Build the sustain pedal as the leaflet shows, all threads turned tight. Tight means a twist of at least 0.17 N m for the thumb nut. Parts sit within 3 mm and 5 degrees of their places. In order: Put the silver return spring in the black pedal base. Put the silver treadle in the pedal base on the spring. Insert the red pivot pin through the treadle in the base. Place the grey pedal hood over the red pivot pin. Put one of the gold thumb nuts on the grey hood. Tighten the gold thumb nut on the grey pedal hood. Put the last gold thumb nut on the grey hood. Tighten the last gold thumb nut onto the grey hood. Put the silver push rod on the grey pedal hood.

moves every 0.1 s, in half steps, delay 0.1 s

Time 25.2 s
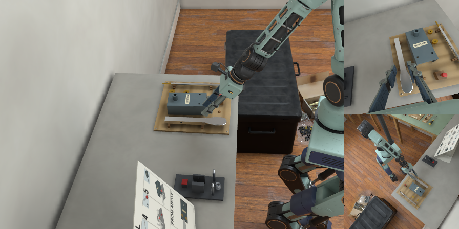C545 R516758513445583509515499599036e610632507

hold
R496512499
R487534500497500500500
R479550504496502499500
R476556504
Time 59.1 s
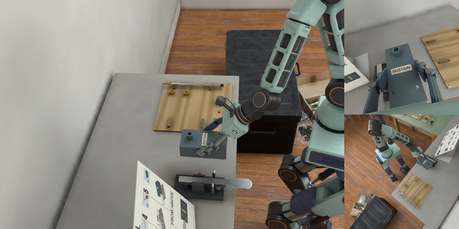C545 R508752462434574512516499599080e592635497

R479494414
R483496425
R487502446
R492512463
R495528481
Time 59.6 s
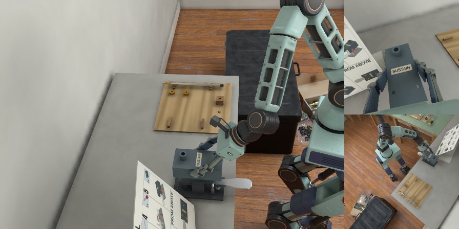C545 R503752442434574512516498599080e578642492

R498540493499500502500
R500546497
R500548500
R502540501
R503532500
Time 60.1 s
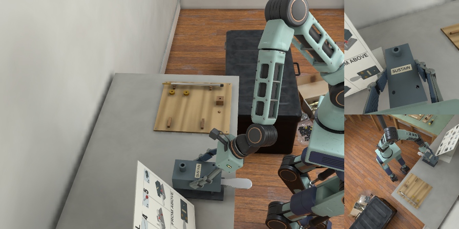C545 R503764441434574512516499599080e568649490

R501516498
R500504500
hold
hold
hold
R500502500
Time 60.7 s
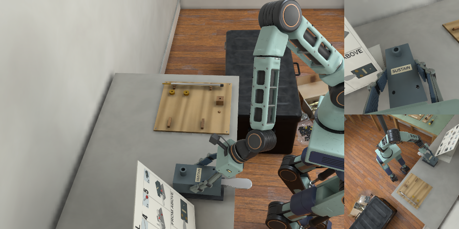C545 R503767440434574512516499599080e567650490

R500508500
R500510500
R502512501
R502514501e486514504
R500494500e503498500
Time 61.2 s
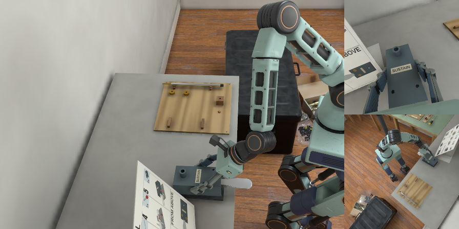C545 R503770440434574511516499599080e565652490

Re510490498
R500492497
hold
hold
hold
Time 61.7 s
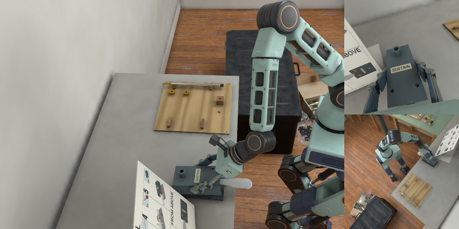C545 R503769440434574512516499599080e566651490

R500500500
R500504500
R500510500
R500510500
R502510501
R500498500
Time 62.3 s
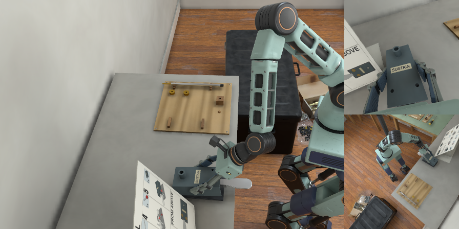C545 R503770440434574511516499599080e564653490

hold
R500498500
hold
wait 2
R500490500
R499482502501500506500
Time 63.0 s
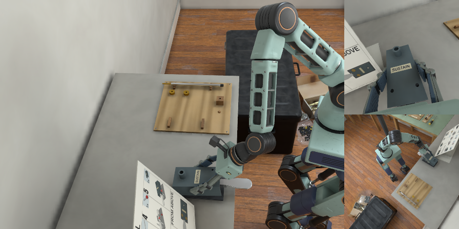C545 R503770440434574512516499599080e565652490

R493480505502500514500
R487488507503500518500
R478494508503500515500
R471496507501500511500
R465498508
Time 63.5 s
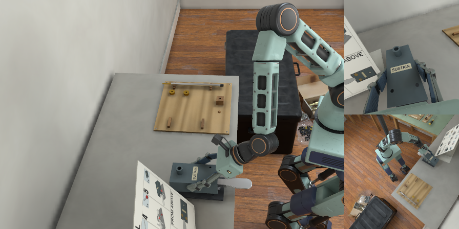C545 R499767442426566513516499599080e564653488

R468500505500500503500
R480500502
hold
hold
R502498501
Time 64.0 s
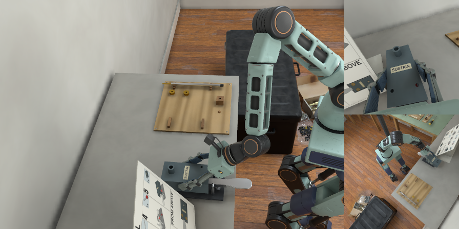C545 R494767443424564513516499599080e562654489

hold
hold
R512498497
R528500494
R536500493
R536500493500498500500
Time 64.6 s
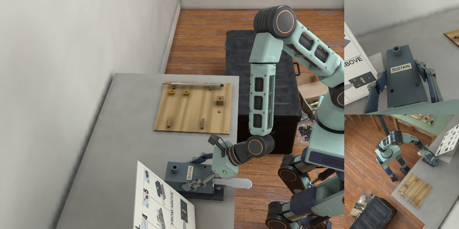C545 R499767442424564513516499599080e563653488

R531502494
R522504495
R512502497
hold
hold
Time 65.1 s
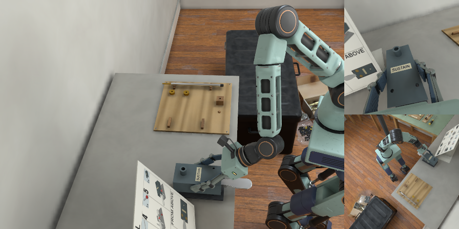C545 R504768441424564512515499599080e564653487

hold
R500500500
R502504501
R502510501
R502512501
R500510500
